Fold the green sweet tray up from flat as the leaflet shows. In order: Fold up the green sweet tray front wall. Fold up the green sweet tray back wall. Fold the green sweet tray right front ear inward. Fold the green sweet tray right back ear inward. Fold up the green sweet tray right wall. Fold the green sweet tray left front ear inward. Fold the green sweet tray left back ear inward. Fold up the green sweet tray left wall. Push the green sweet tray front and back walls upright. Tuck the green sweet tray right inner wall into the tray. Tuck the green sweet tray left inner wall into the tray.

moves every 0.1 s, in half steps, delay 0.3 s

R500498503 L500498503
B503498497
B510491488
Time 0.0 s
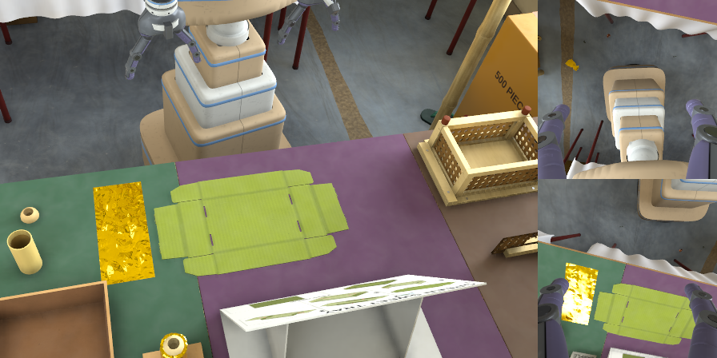C552 R469712483500600500589500545126t500426646i500574647e427639520 L549721531500600500410500456126t500575646i500426647e581643577

B520483477
B530475466
B535470459
R497498500 B537467456
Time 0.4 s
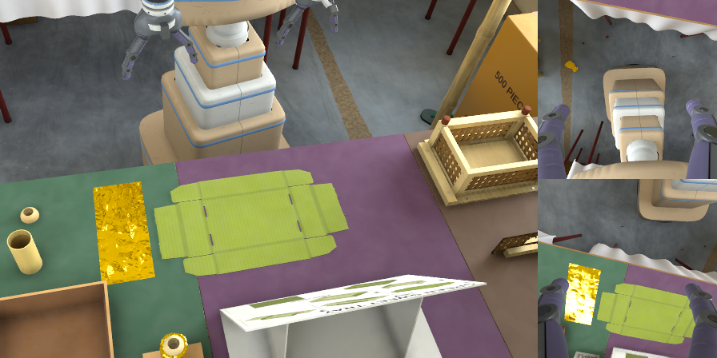C552 R466712482500600500590500543126t500426646i500574647e426639518 L547721528500600500410500457126t500575646i500426647e580643574

B537467457
B532472463
B525478471
B516486481
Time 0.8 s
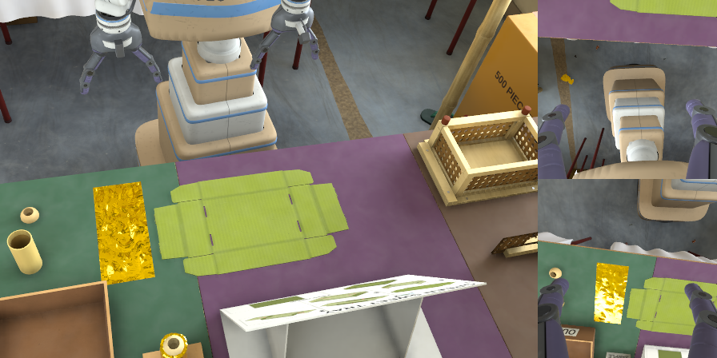C552 R447712467500600500595500532126t500426646i500574647e412639510 L532721503500600500405500468126t500575646i500426647e571643549

hold
hold
hold
hold
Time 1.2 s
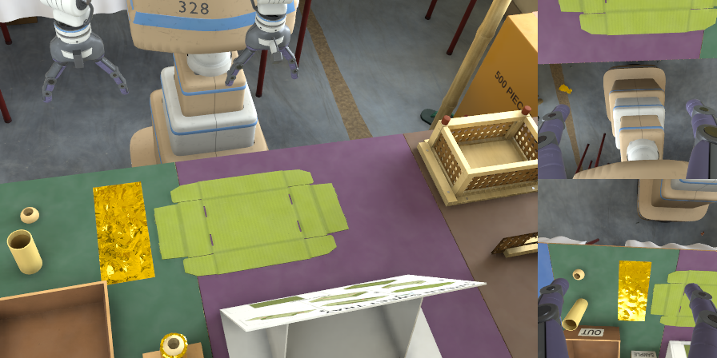C552 R433712460500600500597500525126t500426646i500574647e400639505 L521721490500600500403501475126t500575646i500426647e563643529

hold
hold
hold
hold
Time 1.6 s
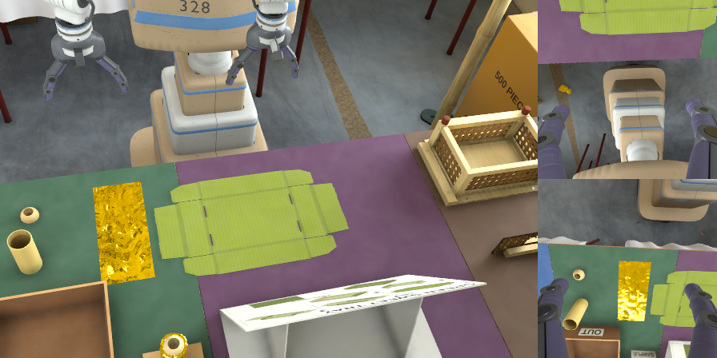C552 R434712460500600500597500525126t500426646i500574647e400639505 L522721490500600500403500475126t500575646i500426647e563643529

Rt500503501i500499501
Rt500521508i500492504
Rt500554510i500470509
Rt500581499i500448509
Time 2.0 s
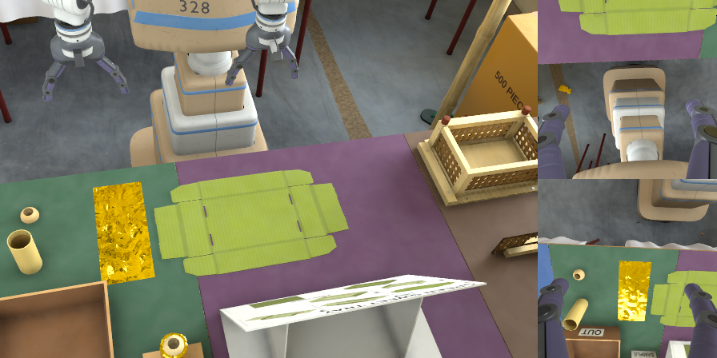C552 R434712460500600500597500525126t500426646i500574647e400639504 L522721490500600500403500475126t500575646i500426647e563643529

Rt500586479i500448505
Rt500562473i500466501
hold
Rt500515490i500482498
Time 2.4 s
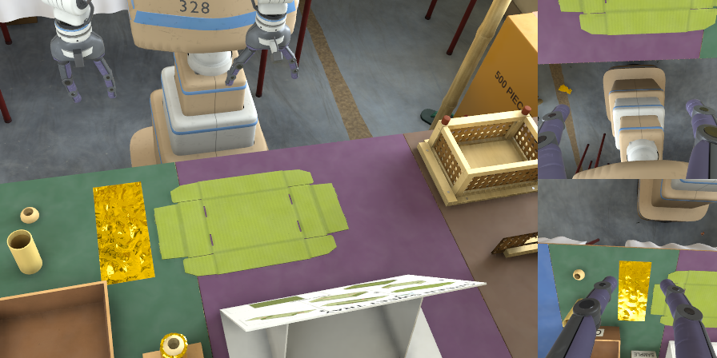C552 R434712460500600500597500525026t500495654i500538657e400639504 L522721490500600500403500475126t500575646i500426647e563643529

Rt500508493i500475493
Rt500494499i500473479
Rt500483501i500476461
Rt500478502i500485459
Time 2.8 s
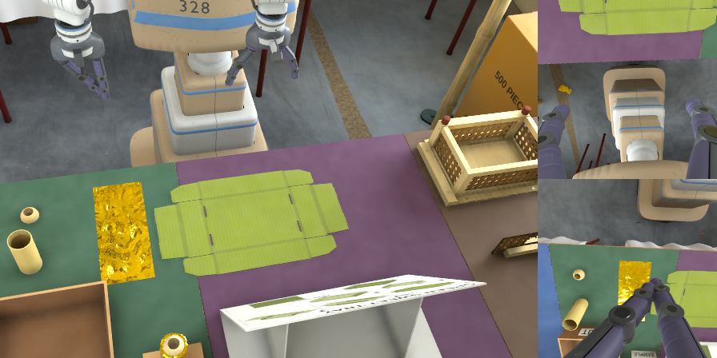C552 R434712460500600500597500525000t500523643i500533658e400639504 L522721490500600500403500475126t500575646i500426647e563643529

Rt500479505i500486464
Rt500492500
Rt500497500i500501494
Ri500501497
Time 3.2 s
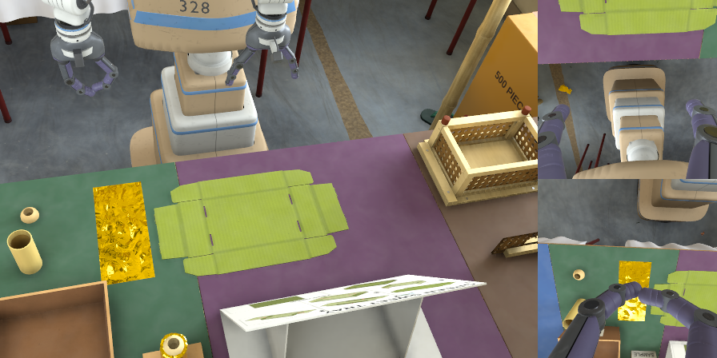C552 R434712460500600500597500525000t500504644i500514623e400639504 L522721490500600500403500475126t500575646i500426647e563643529

Rt500499501i500500498 Lt500501500i500499500
Rt500501501 Lt500507496i500493496
Ri500499499 Lt500516490i500483491
Lt500522484i500477485
Lt500520484i500479485
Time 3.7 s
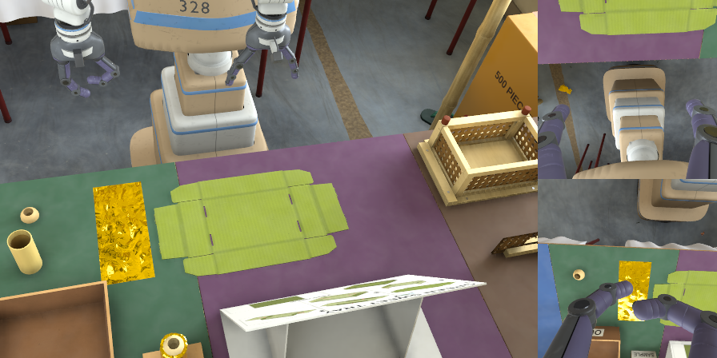C552 R434712460500600500597500525000t500498645i500513610e400639504 L522721490500600500403500475126t500575646i500426647e563643529

Rt500501500i500499499 Lt500511490i500487490
hold
hold
hold
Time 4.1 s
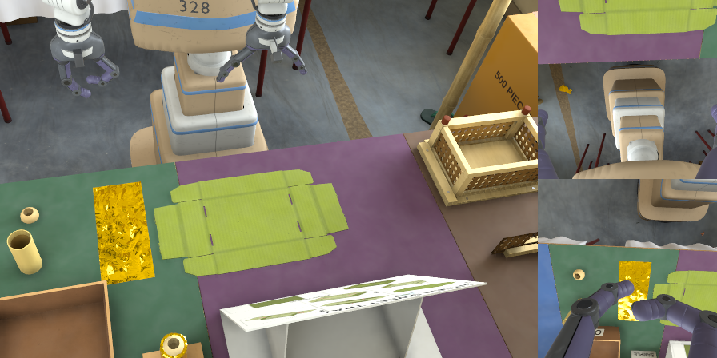C552 R434712460500600500597500525000t500499646i500512609e400639504 L522721490500600500403500475126t500597631i500404634e563643529

R515514516501512498500 L506510482488500496500
R532530531504522495500 L514524458476500495500
R548548546505526494500 L519538437470500493500
R557558554505528494500 L522544422469500492500
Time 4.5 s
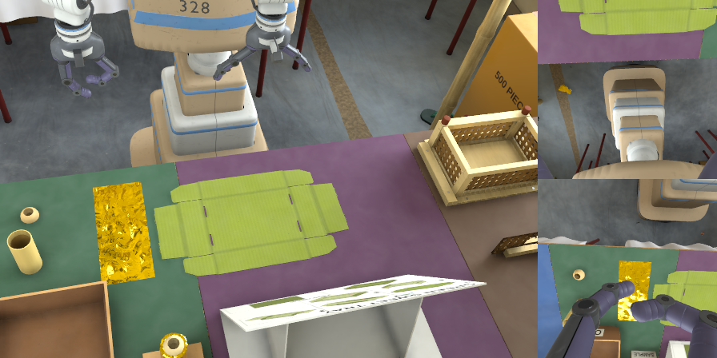C552 R434712460500600500597500524000t500500646i500511608e400639504 L522721490500600500403500475126t500601626i500398629e563643529

R563562559505528494500 L523550415469500492500
R563562559505528494500e501528468 L524550413468500494500
R562562561505528494500e511526468 L526548415468500494500
R564564562506528492500e518528466 L526548415466502492500
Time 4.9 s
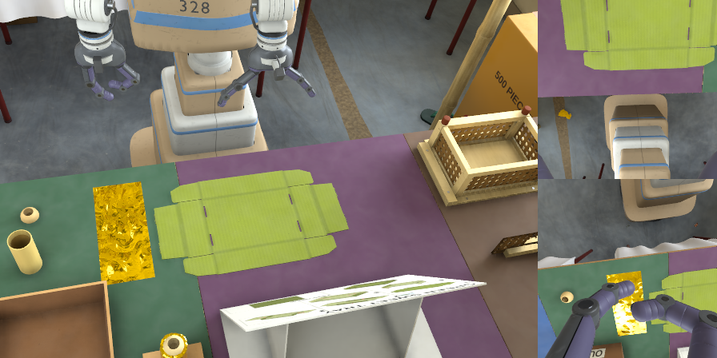C552 R444723470504600503600496505000t500500646i500511608e397644500 L526730475506598480403501475126t500601626i500398629e562646526

R562564561504528491500e527528463 L524550413466502492500
R563562559504528491500 L523548415466500492500
R562562561505528494500 L523546415468500494500
R562566561505528494500 L524548413466500492500e500580463
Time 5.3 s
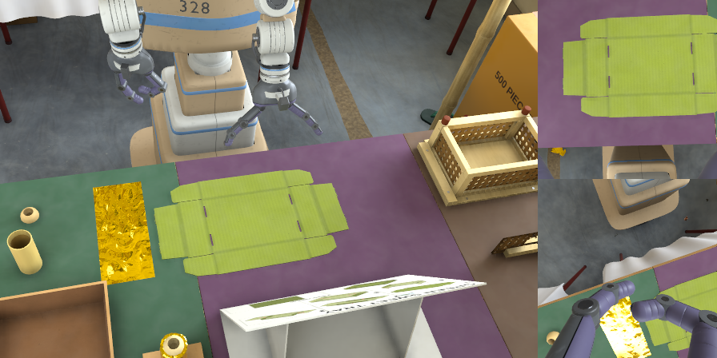C552 R457737481509600505599492486000t500500646i500511608e399650494 L531740457511591460403501475126t500601626i500398629e561654520

R563566559503528492500 L524548413466502492500e508598459
R563562559504528491500 L523548418469500492500e512604467
R562562561506528492500 L522540429469500492500e507588478
R557560557505526494500 L517532446469500492500e504572488
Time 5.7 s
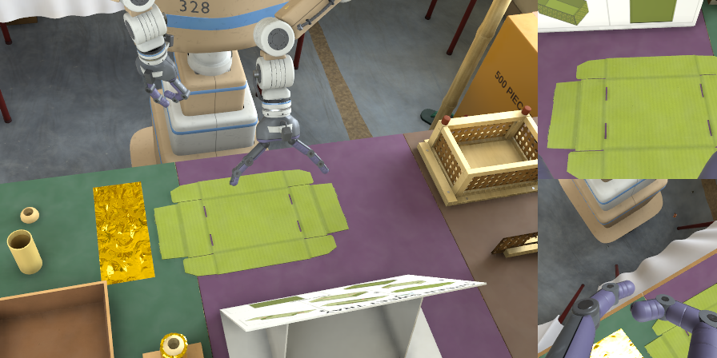C552 R469751493514599505593489466000t500500646i500511608e409655486 L535750438515579441403500475126t500601626i500398629e559666513

R537538537501516496500 L510516470478502493500
R515512516500506497500
R502498504
L499498504499500502500
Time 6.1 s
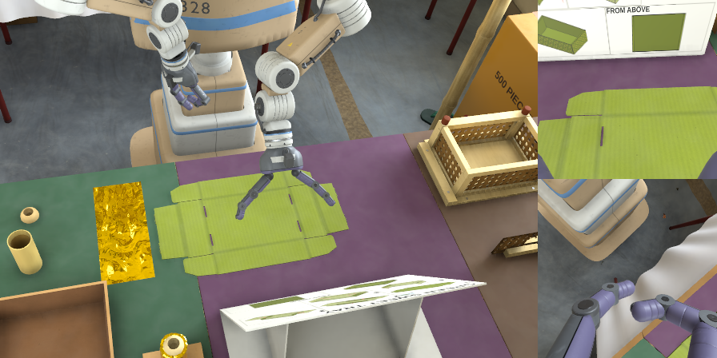C552 R480762503519598505586486450000t500500646i500511608e427663480 L539758425519567428403500475126t500601626i500398629e560683508

L500498503
hold
hold
hold
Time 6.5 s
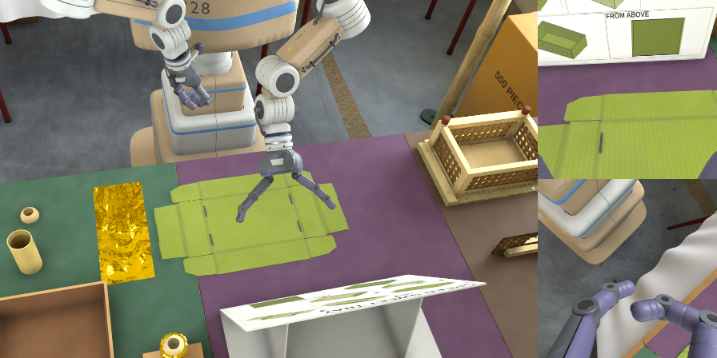C552 R482764505520598505584485448000t500500646i500511608e430664479 L539758423519563425403500476126t500601626i500398629e561685508

R500496503 L501494506
hold
L500496503
hold
hold
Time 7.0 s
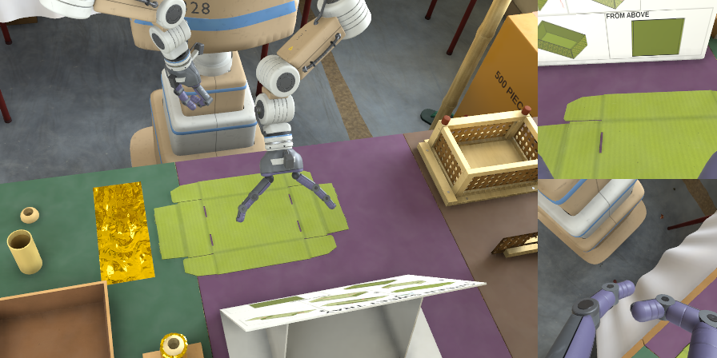C552 R482764505520598505584485448000t500500646i500511608e430664479 L539758423519563425403500476126t500601626i500398629e561685508

R502504501 L503530490502500501500e501542496
R503510500 L505564476503498502500e489576495
R503516500 L510586470e480590497
R503516500 L509580472502500501500
R503516502 L506564485
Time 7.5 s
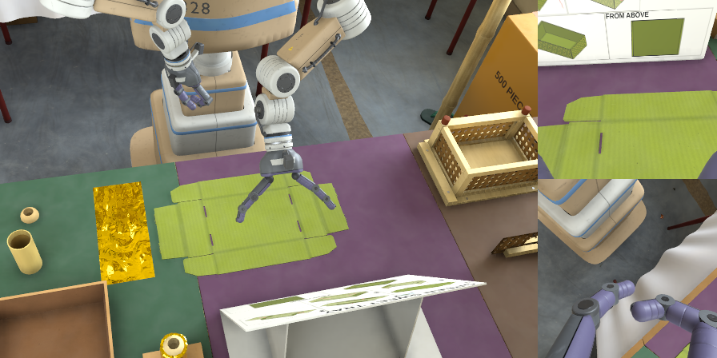C552 R482764505520598505584485448000t500500646i500511608e430664479 L539760422519564425403500476126t500601626i500398629e561687508

R504514501 L502538494500500500500
R503514500 L500518503
R503514500 L501508506502500501500
R504514498 L498508516512500504500
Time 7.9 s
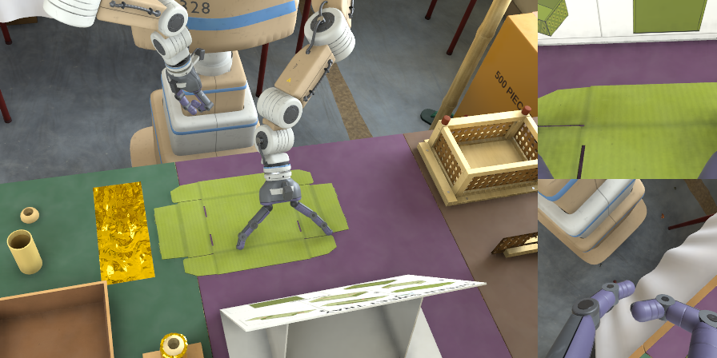C552 R483768505520598505584485448000t500500646i500511608e432668478 L541777417519566427403500475126t500601626i500398629e556703508

R506514499 L496508532522500507500
R506516499500502500500 L489508556531500508500
R503514500 L484508575531500508500
R503514500 L482508586531500508500
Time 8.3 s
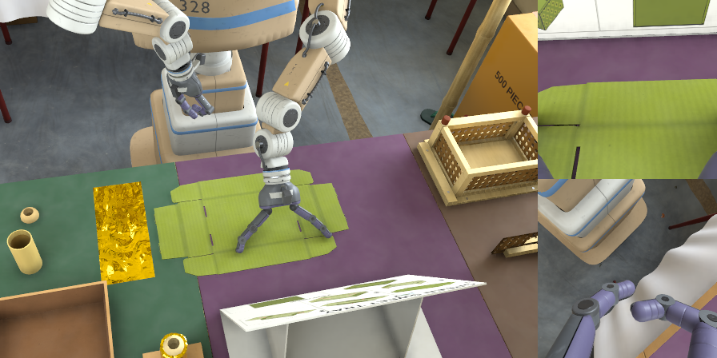C552 R483771504520598505584485448000t500500646i500511608e433671477 L541778417519568429403500475126t500602626i500397628e554704508

R503514500 L482508589533500509500i500501501
R506514499 L484508585534500508500
R504514501 L484508585532500506500
R503514500 L482506586532500506500i500502502
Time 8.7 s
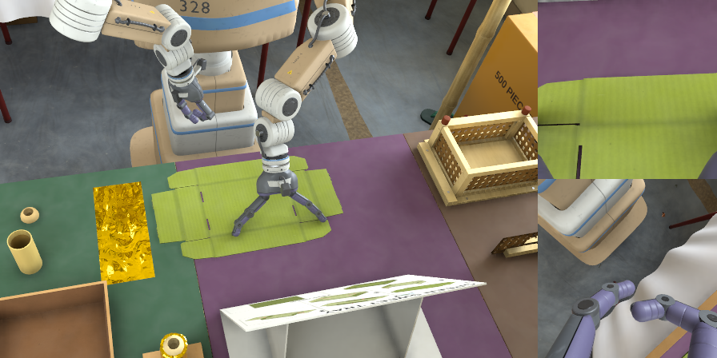C552 R484775504520598505584486447000t500500646i500511608e434674476 L538779429515581444403500475126t500602626i500397628e558698507

R503514500e502510497 L484506583532500506500i500503502
R503514500e504512498 L487506568534500508500
R504512501e504510498 L492506548530500507500
R503508500 L494506528519500504500i500503502
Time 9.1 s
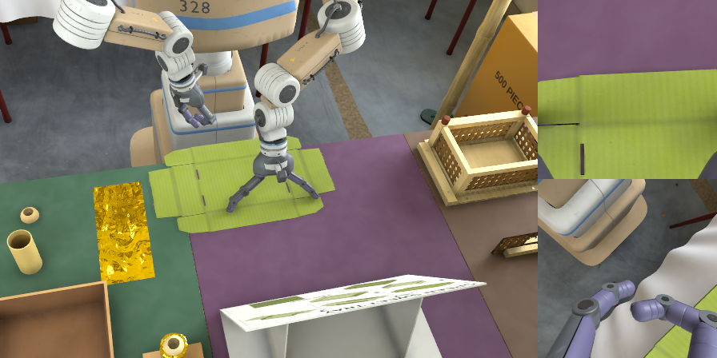C552 R485778503520598505584486447000t500500646i500511608e435677475 L534779446510592462403500475126t500602626i500396627e562694507

L498506516
L500508510504500501500
hold
Lt500499501
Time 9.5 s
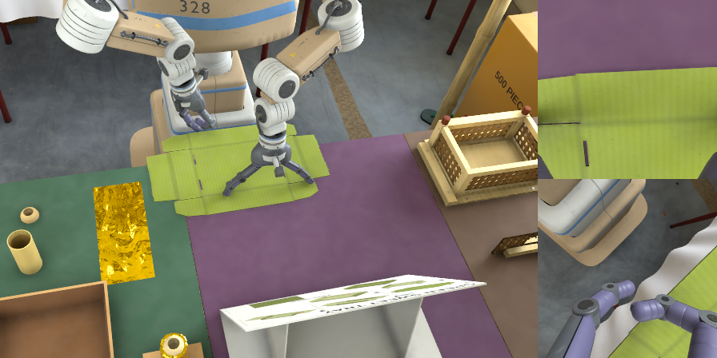C552 R485781503520598505584486447000t500500646i500511608e436679475 L532779455506598480403501475126t500602626i500397628e561693507

L500504507
R502498494 L500488507
R502498487 L501474513502498501500
R501496481 L507476538505488504500e523470502
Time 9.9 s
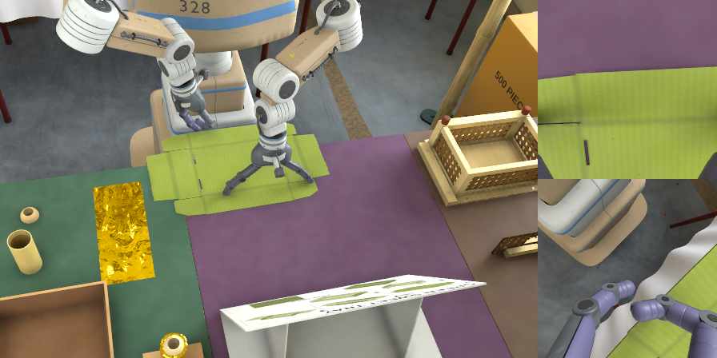C552 R485781503520598505584485447000t500500646i500511608e436679475 L532779456506598481403501475126t500602626i500398628e560693507

R501496481 L512488568511478505500i500498499e538468503
R503498482 L516498586515470506500t500500499i500497498e544472505
R503500485 L516504589520470507500e540480507
R504496481 L516502586520470507500e542482506
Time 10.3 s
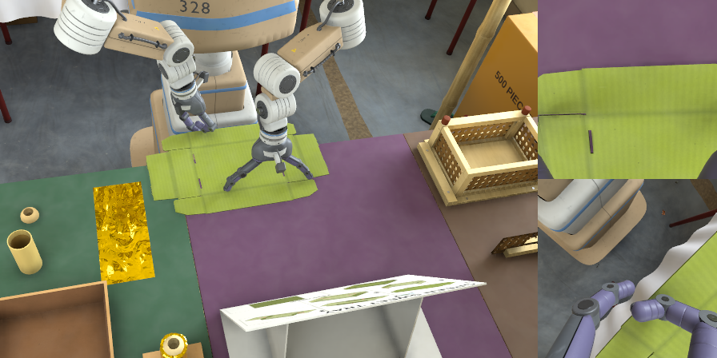C552 R486781500520598505584486447000t500500646i500511608e435679475 L532776459505598483404500472126t500601627i500401630e562690507

R504494481 L516502583518472506500e538494508
R502490487 L509514556512480504500
R502480494500498500500 L503524522
R500470500497486498500 L499518504
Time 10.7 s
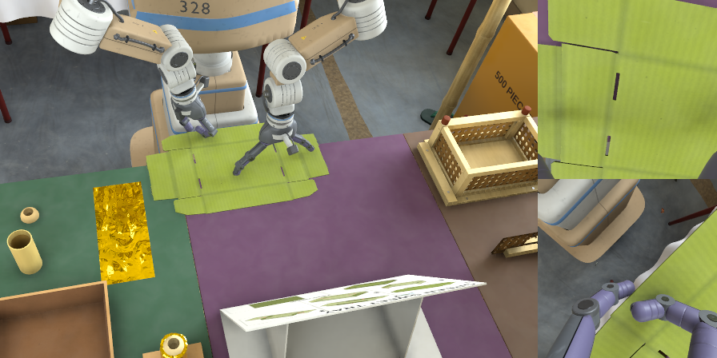C552 R486781496520598505584486447000t500500646i500511608e433679475 L535777476503600495412500453126t500600627i500398629e572685509

R499464502494474498500
R501458496494466498500 Lt500501500
R504454488493466500500t500501500 Li500502501
R507454478493466500500 Lt500502500
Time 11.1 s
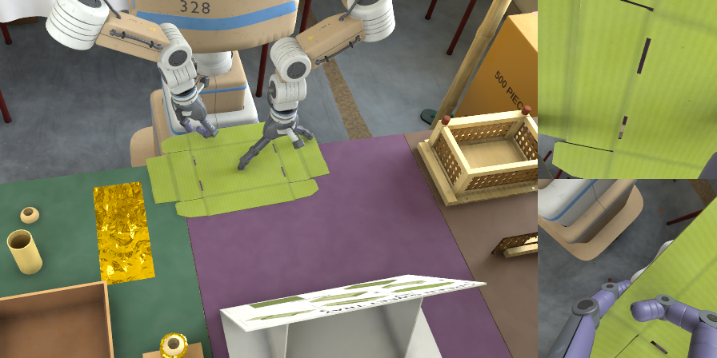C552 R487778494520598505586485451000t500499646i500511608e431677475 L536779483501600500416500445126t500601626i500396628e576686510

R509458472493466500500t500502499e490466510 Li500502501
R510468463494464498500t500503499e496476509 Li500501501
R511478458494464498500t500504498 Lt500499501
R512490457492466497500 Lt500498501
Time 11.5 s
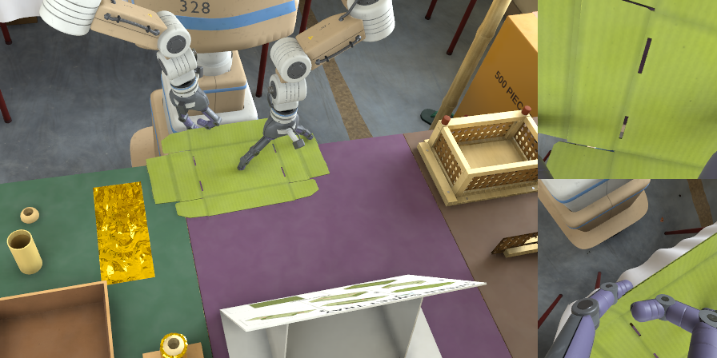C552 R487770491520598505595482473000t500498647i500511608e429670477 L536779483501600500416501445126t500602626i500398628e576686509

R512500459491466498500t500504498
R510508465491466498500t500504498 Lt500498501
R509510472491466498500t500504498 Lt500498501
R505512479492466497500
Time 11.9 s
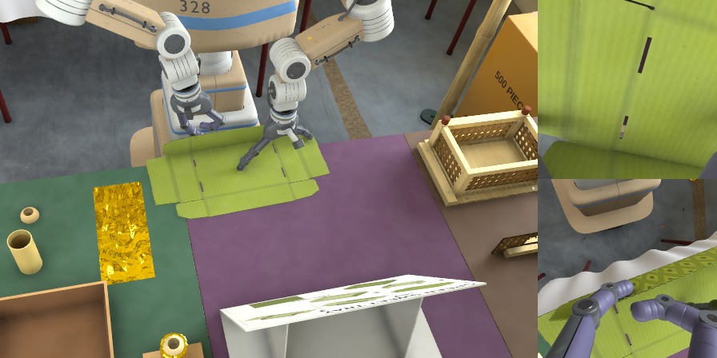C552 R489766483520598506598480498000t500499647i500511608e429667478 L536779483501600500416501445126t500603626i500397628e575686509

R503506485492466497500 Li500503502
R501478486491464498500
R497450480491464498500t500499501e497460518
R499444464490462497500t500498501 Li500503503
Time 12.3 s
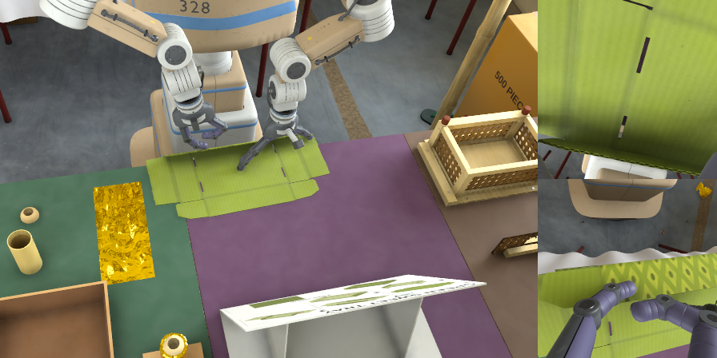C552 R491768477520598506595479524000t500502645i500511608e431668478 L536779483501600500416501445126t500602626i500396627e575686509

R503456448490462497500t500498501
R510470435488464499500t500498501 Li500504503
R517482430487464498500e521512495 L504508505
R522490429487462498500e526522492 Li500505504
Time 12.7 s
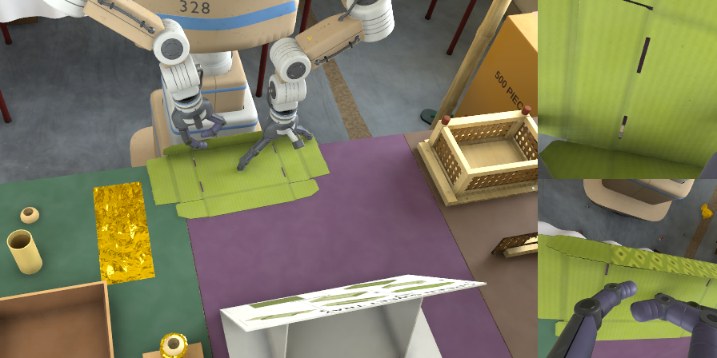C552 R491761472521598505585480549000t500502645i500511608e430663480 L536779483501600500416501445126t500602626i500397628e575686509

R522494429487462498500e532528491
R524496431487462498500e538532493 Li500505503
R525498432486462495500e540536492
R525500429486462495500e549544494 L502506504i500505503
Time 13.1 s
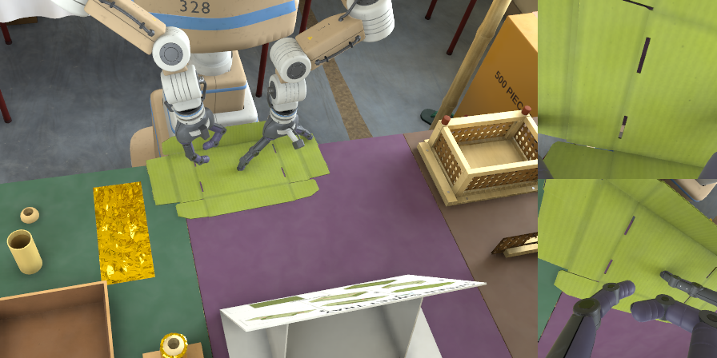C552 R494757457521598503569483571000t500501646i500511608e433663480 L536779483501600500416501445126t500602626i500397628e575686509

R524502431487462498500e556544499 L502504504498502499500t500498501
R522514437487462498500e559550501 L502504504485502497500
R520526445485462497500e555558503 L501502506473502493500i500503502
R512540469485462497500e531554498 L499502504466502492500
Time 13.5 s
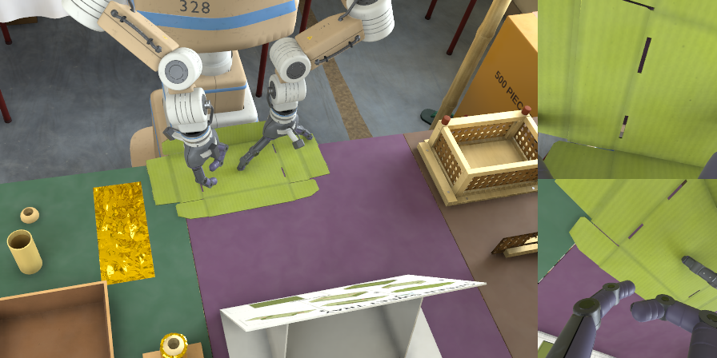C552 R499757442524597501546488588000t500501646i500511608e441670479 L536779483501600500416501445126t500602626i500398629e575686509

R504546495486466495500e498544489 L499502502466502492500
R494544518491478496500e475530487 L499502502475502497500i500502502
R489540532496492499500 Li500502501
R490534537
